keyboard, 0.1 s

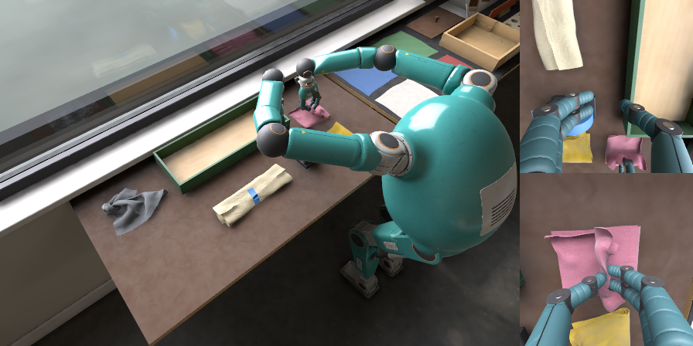R 200 1067 1162, 18 97 14, 78 -23 59, 0, tips 0 -8 144, 12 8 146, -12 9 146. L 33 983 951, 1 100 0, -59 0 81, 37, tips 0 28 146, 12 -26 147, -12 -26 147. Base. Camera 1119, -2 80 60, 100 2 0

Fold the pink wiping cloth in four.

-
